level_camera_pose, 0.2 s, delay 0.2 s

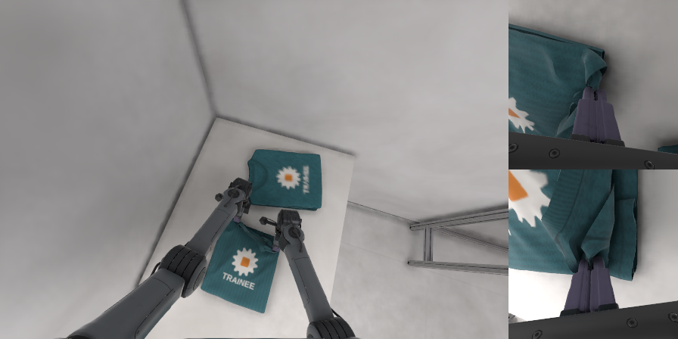R 94 965 18, -14 89 -43, 28 45 85, 4. L -76 967 139, -13 90 -41, 27 43 86, 2. Base. Head 0 69. Camera 1004, 0 93 36, 100 0 0
R524741255486589457528545585004 L481742285487590459527543586002 B500500500 E500500

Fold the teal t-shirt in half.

R525743258486589457528546585019 L482743287487590458527544586017
